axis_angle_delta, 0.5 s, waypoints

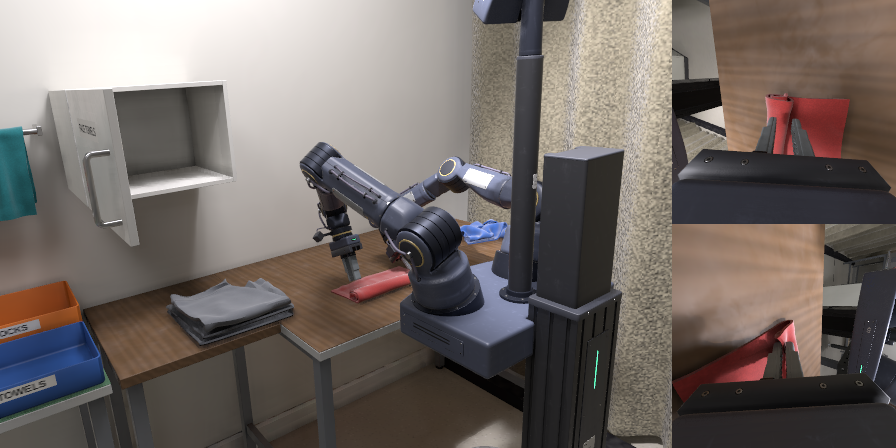R 462 -130 25, -77 0 -64, -64 1 77, 5. L 477 108 66, -41 0 -91, 91 -1 -41, 21. Base. Camera -707 957 665, 80 -53 -28, -57 -82 -6

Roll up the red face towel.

right position: 0.0 0.0 0.0; rotation: -0.27 -0.95 0.18 0.1; gripper: 0.6
left position: -2.3 -0.1 0.0; rotation: -0.01 -1.00 0.00 20.3; gripper: 3.1
base: 0.0 0.0 0.0
